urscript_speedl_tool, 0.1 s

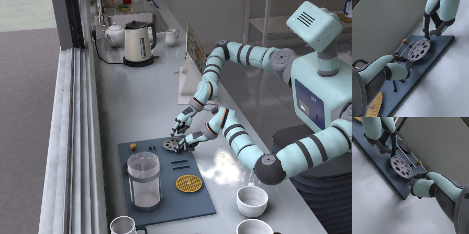R 9 872 1292, -10 99 -9, -91 -13 -39, 0, tips 28 66 79, 23 91 102, 4 34 54. L 36 872 1160, -13 99 3, 99 13 2, 0, tips 28 -66 79, 23 -91 102, 5 -34 54. Base. Camera 889, -1 52 85, 100 2 0

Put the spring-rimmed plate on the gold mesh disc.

speedl(in_tool([0.008, 0.015, -0.057, 0.00, 0.00, 0.00]), a=5) # right
rq_move(255) # right
set_thumb([0.000, 0.000, 0.000]) # right
set_index([0.000, 0.000, 0.000]) # right
set_middle([0.000, 0.000, 0.000]) # right
speedl(in_tool([0.004, -0.005, -0.059, 0.00, 0.00, 0.00]), a=5) # left
rq_move(255) # left
set_thumb([0.000, 0.000, 0.000]) # left
set_index([0.000, 0.000, 0.000]) # left
set_middle([0.000, 0.000, 0.000]) # left
set_base([0.000, 0.000, 0.00])
